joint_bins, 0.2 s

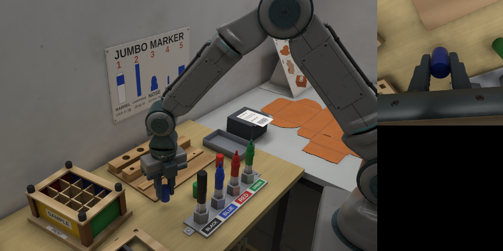R joints 9 36 18 107 -16 39 54, 553 44 48, 0 0 -100, -58 -81 0, 24. Torso joints 512. Camera 204 667 652, 36 -79 -49, -91 -41 0

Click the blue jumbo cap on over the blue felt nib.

139 107 136 138 134 138 109 0 128
